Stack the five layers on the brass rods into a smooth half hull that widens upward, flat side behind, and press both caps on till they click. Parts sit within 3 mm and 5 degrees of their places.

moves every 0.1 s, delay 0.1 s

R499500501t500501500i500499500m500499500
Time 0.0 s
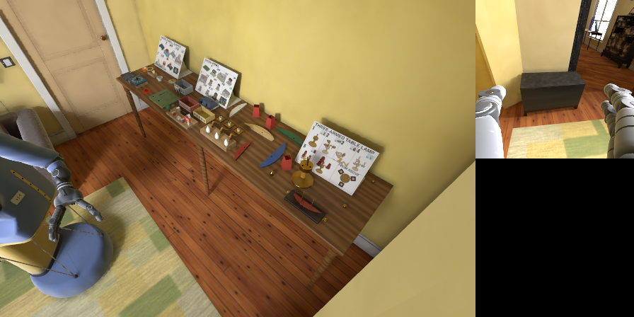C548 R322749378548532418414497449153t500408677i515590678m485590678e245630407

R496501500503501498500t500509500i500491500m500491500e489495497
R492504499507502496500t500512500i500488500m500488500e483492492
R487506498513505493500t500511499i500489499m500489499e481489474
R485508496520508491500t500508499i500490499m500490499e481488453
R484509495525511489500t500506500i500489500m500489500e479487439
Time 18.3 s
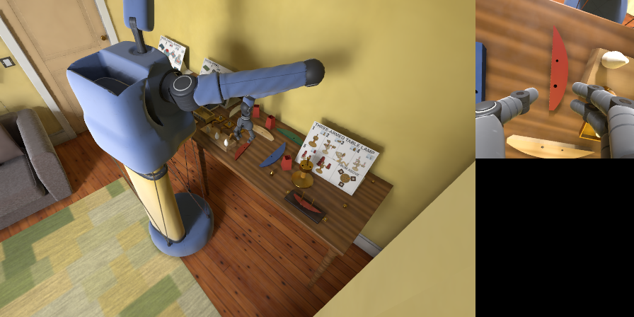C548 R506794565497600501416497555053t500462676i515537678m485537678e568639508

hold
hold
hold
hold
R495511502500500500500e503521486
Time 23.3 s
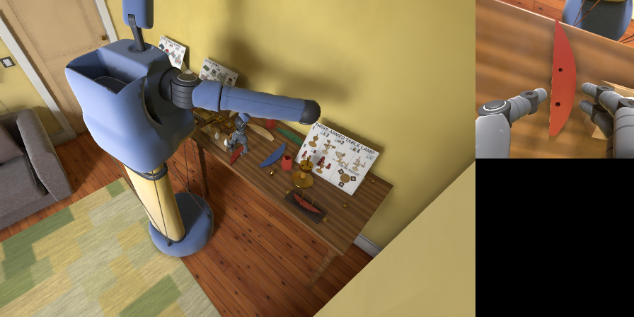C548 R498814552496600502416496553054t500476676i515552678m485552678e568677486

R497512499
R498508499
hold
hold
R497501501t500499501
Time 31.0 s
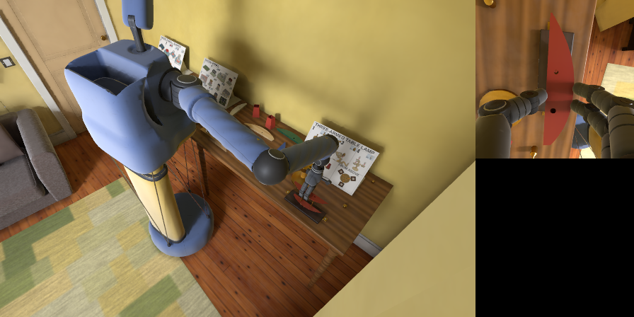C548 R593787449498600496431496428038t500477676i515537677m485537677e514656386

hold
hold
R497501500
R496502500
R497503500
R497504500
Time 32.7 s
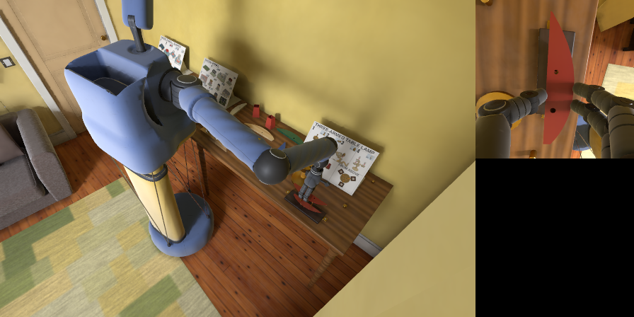C548 R593790449498600496431496428041t500475677i515538678m485538678e514655387

Ri500495501m500497502
Rt500502500i500493500m500496500
Rt500504498i500492497m500495497
hold
hold
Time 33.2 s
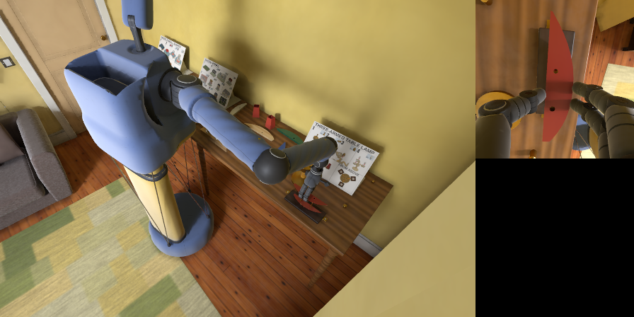C548 R593790449498600496431496428040t500474677i515536679m485536679e514656387

Ri500501499m500501499
Rt500506499m500502499
Rt500507498i500502499m500503498
Rt500507499m500502499
R497501499i500498500m500500499
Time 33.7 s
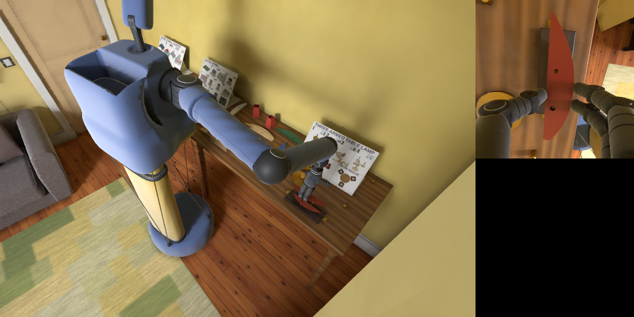C548 R593790449498600496431496428040t500477676i515539678m485538677e515656387

R497508499t500504499i500495500m500498501
R497517500t500496501i500498501
R498523500
R498525500t500496501e529510523
R498526500
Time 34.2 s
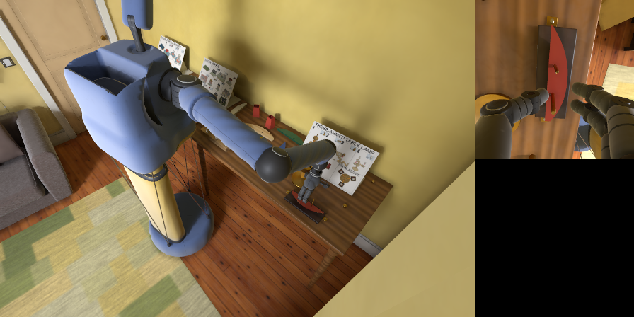C548 R593798449498600496431496428038t500477677i515537678m485537678e518656389

R498525501
R497522500
R497518500
R497513500
R497509501
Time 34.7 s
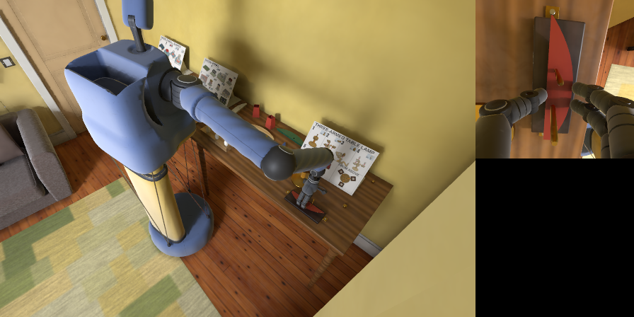C548 R593809449498600496431495428040t500476677i515538678m485537678e522657393

R497506501t500501499i500497499m500498500
Rt500502499i500495499m500497501
Rt500503498i500494498m500495501
Rt500504498i500493498
Rt500504499
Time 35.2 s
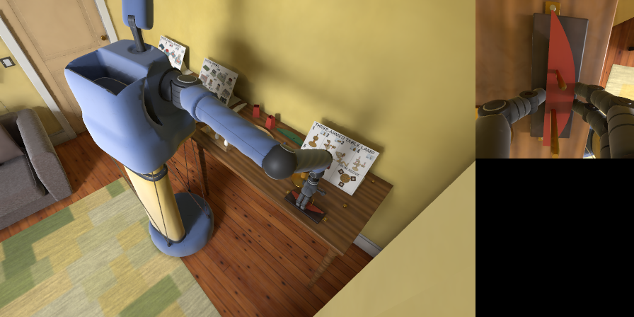C548 R593811449498600496431496428038t500475676i515536678m485536679e522657393

Ri500494499m500499498
hold
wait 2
Rt500490500i500509500m500509500
Rt500483500i500516500m500516500
Rt500481499i500517499m500516500
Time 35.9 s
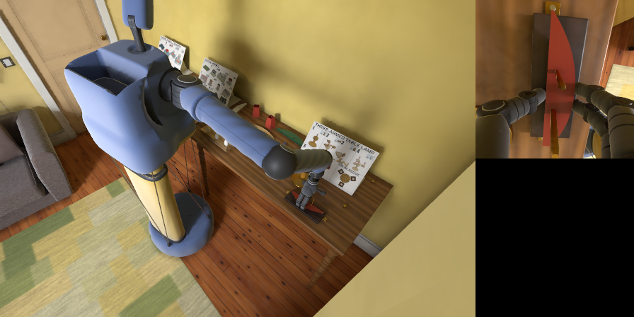C548 R593811449498600496431496428053t500467677i515543678m485543678e522657393

R497500500t500495500i500507500m500504500
Rt500504500i500497500m500497500
Rt500507501i500494501m500494501
Rm500496500
Rt500502500i500497500m500498500
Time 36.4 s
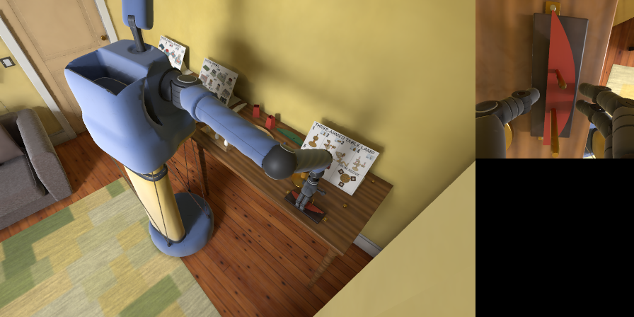C548 R593810449498600496431496428059t500465677i515546678m485545678e522657393

Ri500498500
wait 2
R497489501t500489500i500499500m500499500
R497475501i500499500e510506508
R496459501t500492500e503504502
R493450505500501500500m500499500e502502502
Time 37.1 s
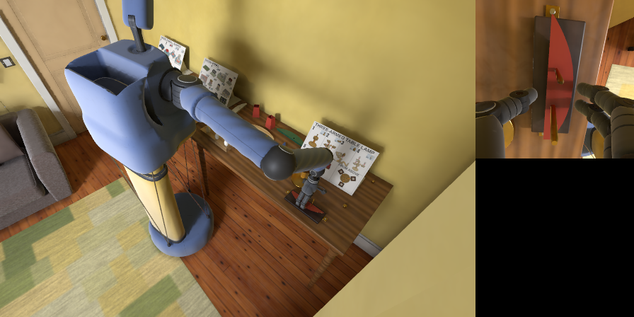C548 R593804449498600496431496428065t500457677i515544678m485544678e517657389

R481455518500503501500
R468467534500505501500
R460482546500507501500e521505517
R456492550500508501500e524508519
R454496551500508501500e527507521
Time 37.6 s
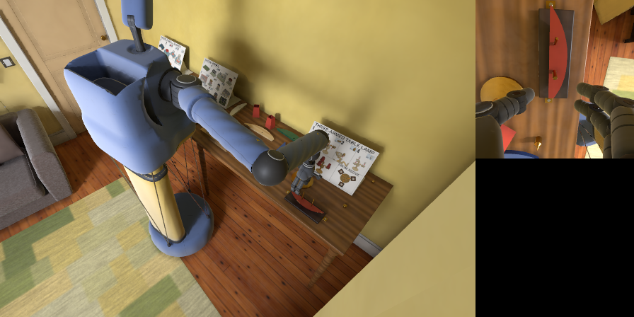C548 R580786463499600497425497434066t500456677i515544678m485544678e514657387

R453496551500508501500e529504524
R454495549500509501500e531505525
R454496548501510501500e532507527
R455496548501511501500e533506529
R455497548501511502500e537505534
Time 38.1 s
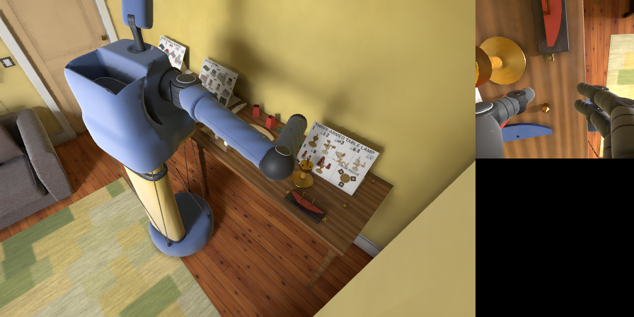C548 R557783488499600497415498447066t500456677i515544678m485544678e524659395

R457497549500511501500e539507538
R458497550500511501500
R460497552500512501500
R461498553500512501500
R464499555500512501500
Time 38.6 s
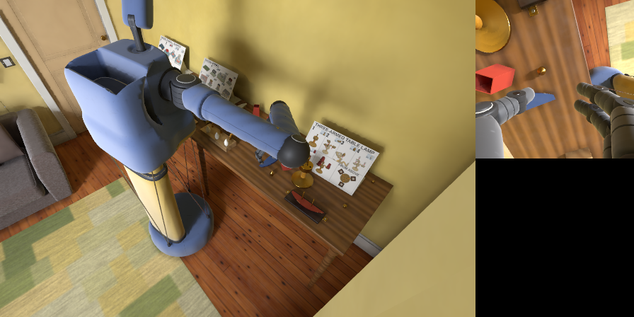C548 R537782514499600498406498465066t500456677i515544678m485544678e544661417

R466500556501512501500
R468501557501513501500
R470501556500513501500e532506565
R472502557500513501500e528505569
R474502558500513500500
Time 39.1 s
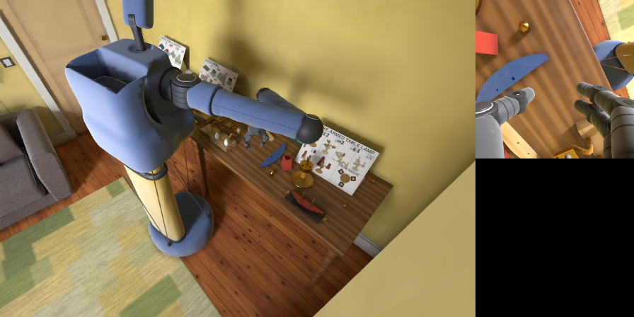C548 R521782543498600499401498487066t500456677i515544678m485544678e563665455

R474503559500513500500
R476503559500513500500
R478504560501513500500e508507561
R479504560501512500500
R480504561501512500500
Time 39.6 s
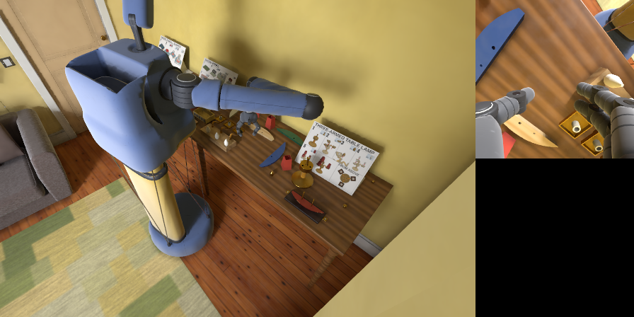C548 R510784573498600500401498511066t500456677i515544678m485544678e569668497

R480504561500512501500
R481505561500512501500e496498554
R483506561501512500500e494492552
R485505562501512499500e492498548
R485506561501511500500e489511543
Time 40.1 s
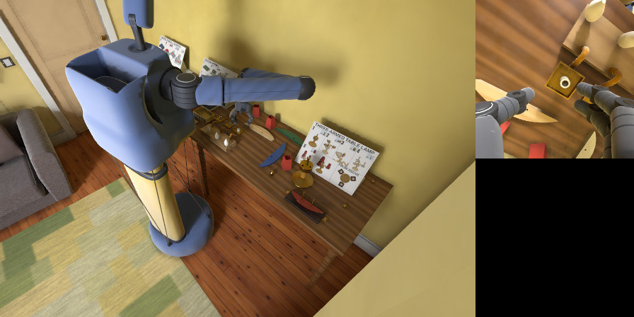C548 R502786605498600500405498532066t500456677i515544678m485544678e565666533

R486506562501510500500e488514540
R487507562501510500500e486513540
R488508562501510500500e484512540
R488507563501510500500
R488507563501509500500
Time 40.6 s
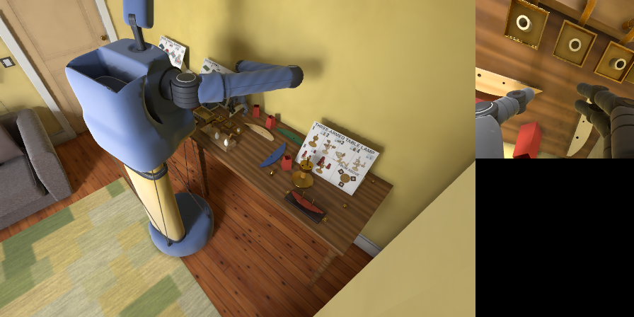C548 R496790638497600501413497549066t500456677i515544678m485544678e555670560

R489508563501508500500
R491508560501507500500
R492507555501506500500e478511533
R494506543501504499500
R495503530502503499500
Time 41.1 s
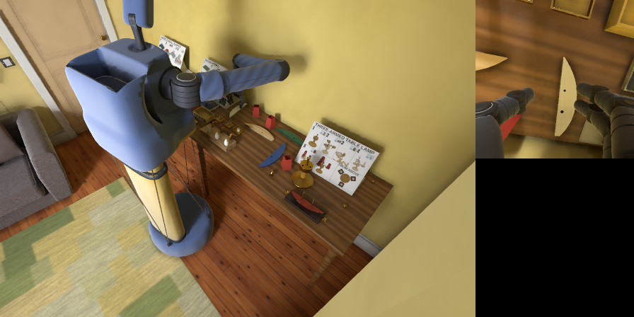C548 R491794669497600501420497560066t500456677i515544678m485544678e541673582

R497502514
hold
R499501499
hold
Rt500512500i500513500m500513500
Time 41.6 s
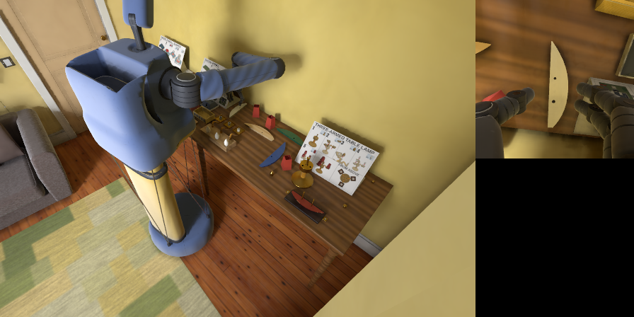C548 R491794675497600502421496562066t500456677i515544678m485544678e540674584

Rt500518500i500517500m500517500
Ri500514500
hold
hold
hold
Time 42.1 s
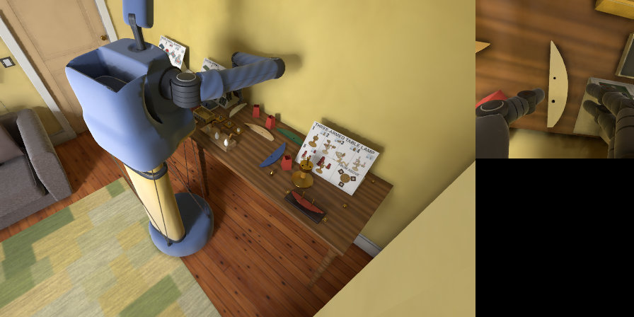C548 R491794675497600503421496562064t500473677i515560678m485560678e540674584

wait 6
R498500499
hold
R498500499
hold
hold
R501511502
R505523505
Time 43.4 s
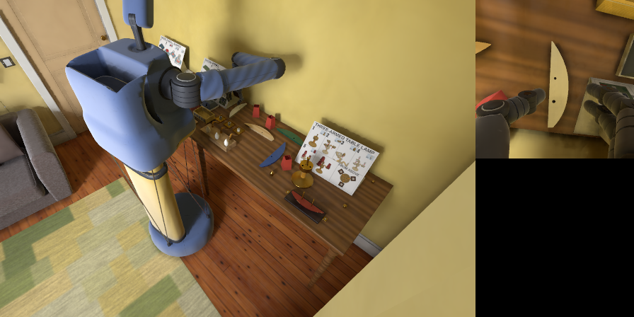C548 R491795675497600503421496562064t500474677i515560678m485560678e540674584

R507536507
R508540509
R506537505
R503527503
R500519500e497514500
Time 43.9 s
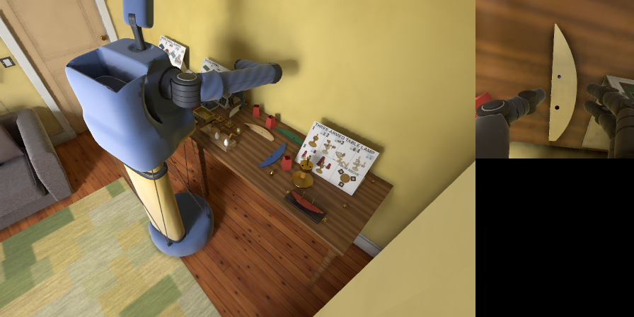C548 R495812678497600502421497562064t500474677i515560678m485560678e536685586

R498514500e497512500
R498508500
R498504499500499500500
hold
hold
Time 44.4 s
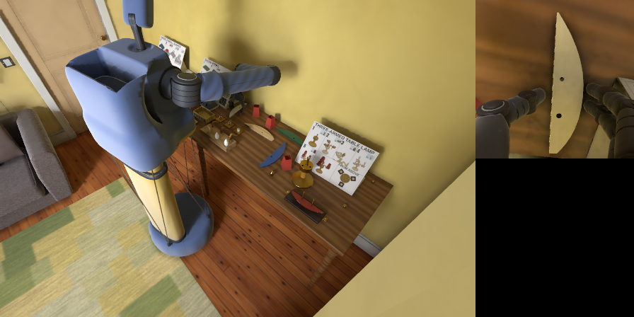C548 R495817678497600502421496561064t500474677i515560678m485560678e536686586

Rt500511500i500489500m500488500
Rt500512500
Rt500510500
Rt500505500i500496500m500494500
Rt500508499i500495500m500491500
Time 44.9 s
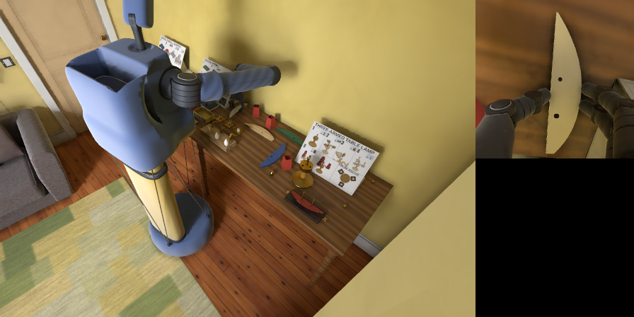C548 R495817678497600502421496561047t500483677i515551678m485552678e536686586

Rt500510498i500492500m500488500
Rt500513496i500490499m500486499
Rt500515494i500488499m500484498
Rt500516493i500487499m500482498
Rt500518491i500486499m500481498
hold
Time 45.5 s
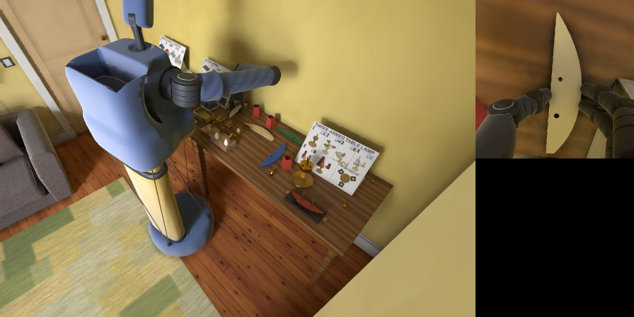C548 R496817678497600502421497561044t500484678i515550678m485551678e536686586

hold
R498499500
R498497500
R498493500
R498490499
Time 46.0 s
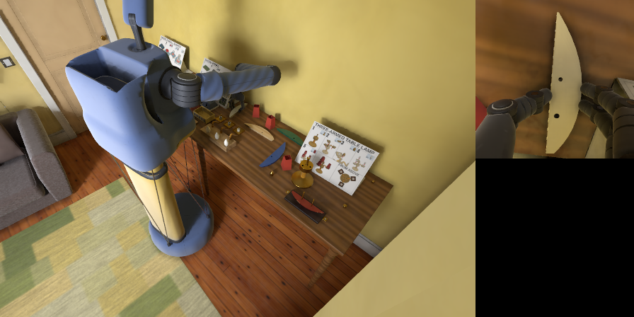C548 R495816678497600502421496561044t500484677i515550678m485551678e536686586

R498487500
R498485500
R498485500
R498488500
R498493500
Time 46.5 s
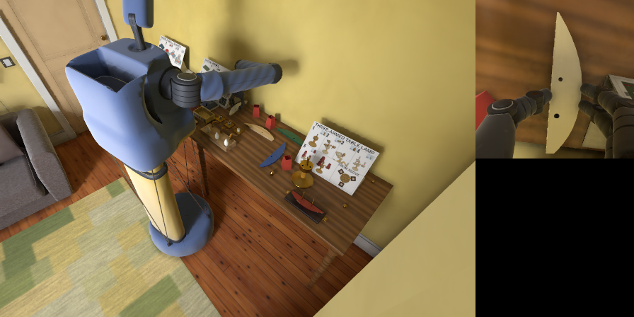C548 R496809678497600503421496561044t500484677i515550678m485551678e537682585

hold
hold
hold
R498489499500499500500
R498476497500497500500
R499461492500494499500e510479492
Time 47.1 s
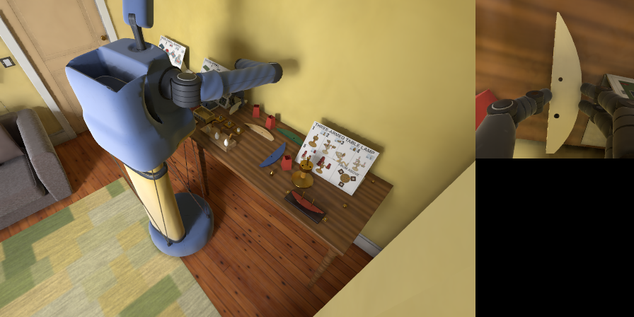C548 R496806678497600502420496560044t500484677i515550678m485551678e539679585

R501453484499492499500
R503452470499490500500
R505460457499490500500e527477463
R508472446499490500500e528469458
R509482441499489500500e528475453
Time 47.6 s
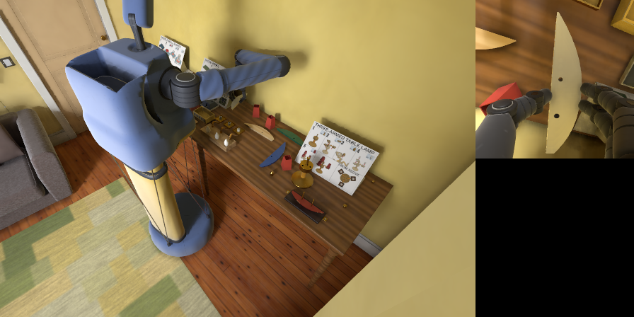C548 R498784664498600503412497547044t500484677i515550678m485551678e549661572

R509488437498489500500e529489447
R508493436498490501500e528498442
R509494436498490501500
R510492437499490500500
R509493437499489500500
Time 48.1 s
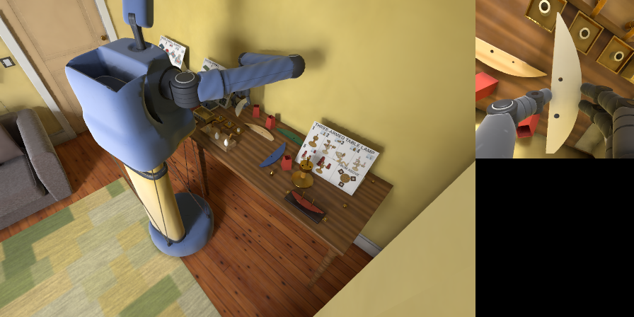C548 R505778632498600502404497529044t500484677i515550678m485551678e562654545

R508492437498489500500
R509493437498490500500e516500431
R511494437498490500500e513501428
R512495437499490500500e510504422
R513496437499490500500e506504421
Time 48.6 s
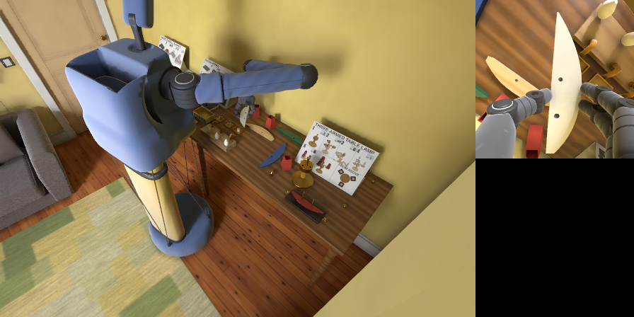C548 R511775599498600501401498511044t500484677i515550678m485551678e569652513

R514496438498490500500
R515496439498489500500
R516499438499489500500
R517499439499490500500
R517500443499491500500
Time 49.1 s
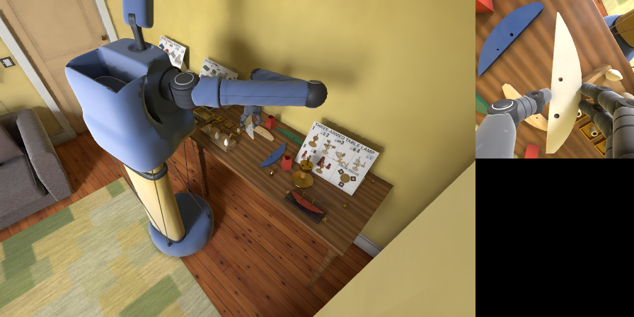C548 R521773567498600500400498491044t500484677i515550678m485551678e567654473

R517500447499491500500
R519501447499491499500
R521502445499490499500
R522503442499490500500
R523503442499490500500
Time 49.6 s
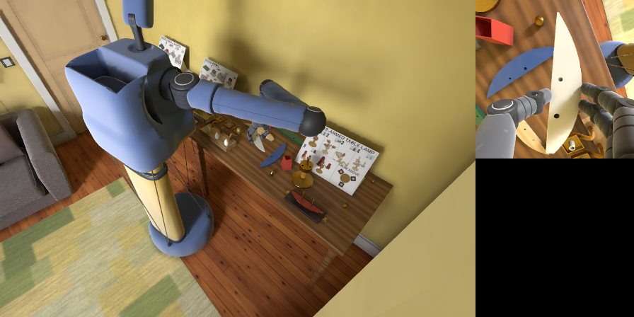C548 R532774538498600499403498474044t500484677i515550678m485551678e554660434

R525504443499490499500
R526505444499490499500e460512444
R527506444499490500500e461513451
R528507446499490500500
R528507446499490499500
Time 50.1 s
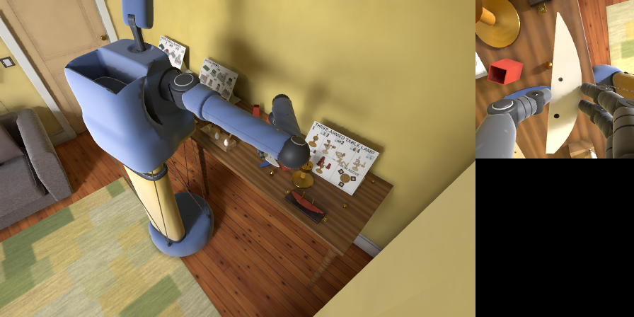C548 R547776507497600499410497457044t500484677i515550678m485551678e531666402

R529507446499490499500e470505471
R529507446499490499500e473506476
R529507446499490499500e478503482
R530507446500490499500e482498486
R530507446500490499500e486500490
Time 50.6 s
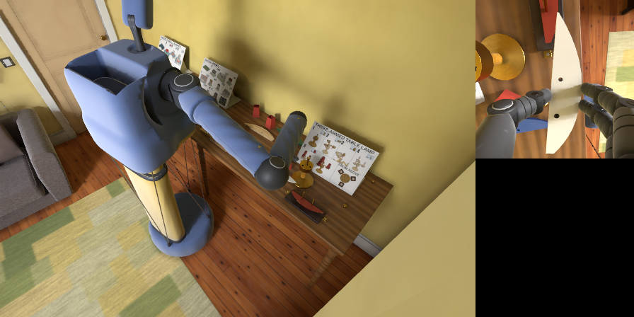C548 R563780478498600497419497441044t500484677i515550678m485551678e512668385

R528507448499490499500e493500495
R526506452499490499500e500499500
R521507462499492499500e507492504
R515507474500495499500e515485509
R507505488499497499500e522484513
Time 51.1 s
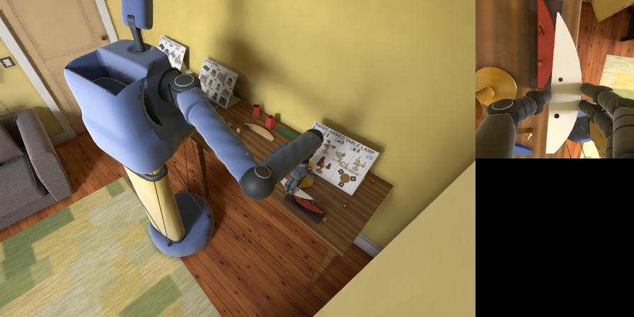C548 R577784453498600497430497429044t500484677i515550678m485551678e503665379

R502502497
hold
hold
hold
hold
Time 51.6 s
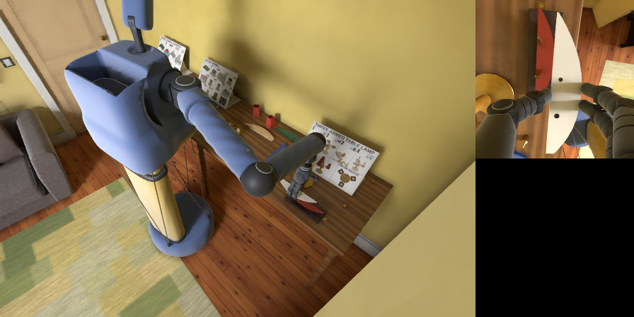C548 R579785452499600496431496427044t500484677i515550678m485551678e504663379

R498501500
R498501501
hold
hold
R506500499e526496517
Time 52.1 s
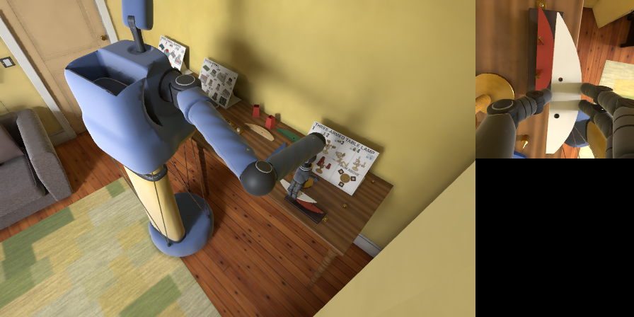C548 R579785452499600496431497428044t500484677i515550678m485551678e504663380

R515501498e532488521
R525502496
R529503494
R527501495501500500500
R521501495
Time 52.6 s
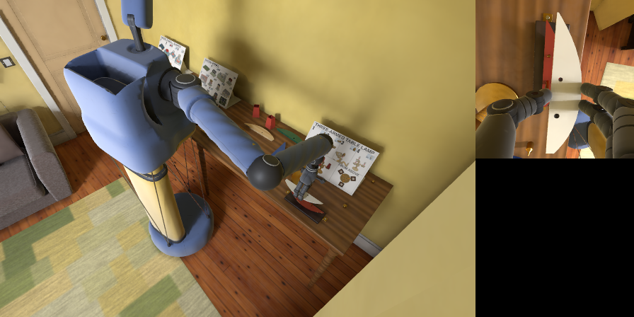C548 R590787449498600496431496428044t500484677i515550678m485551678e511659384

R513500497
R507500498
hold
R499500500
hold
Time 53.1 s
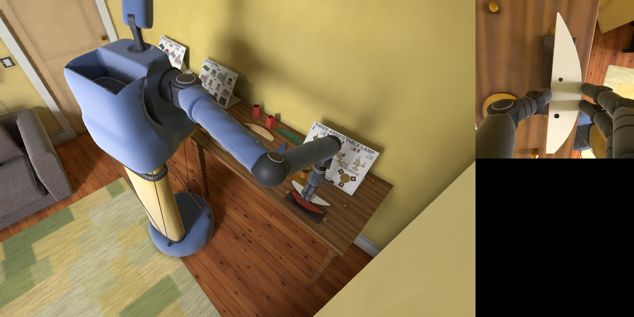C548 R596787448499600497431497427044t500484677i515550678m485551678e513658386

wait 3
R497500501
Re521506516
R497500501
hold
hold
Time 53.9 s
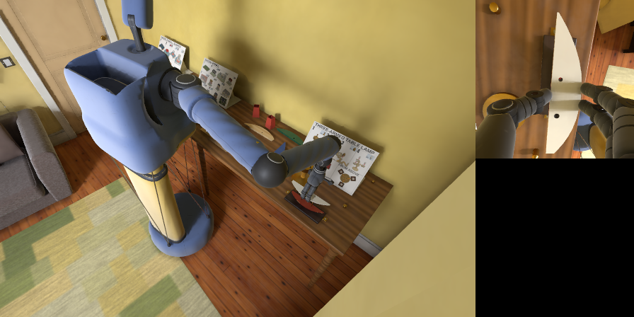C548 R596787448499600497431497427044t500484677i515550678m485551678e513659386

hold
R497501500
R497502500
R497503500
R497503500
R498504500
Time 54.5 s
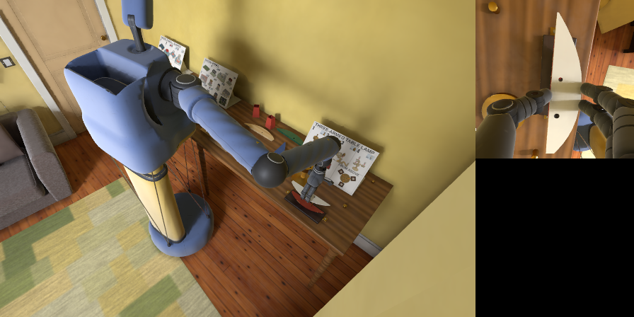C548 R596788448499600497431497427044t500484677i515550678m485551678e513659386

R498504501
R497505501
R497504501
hold
hold
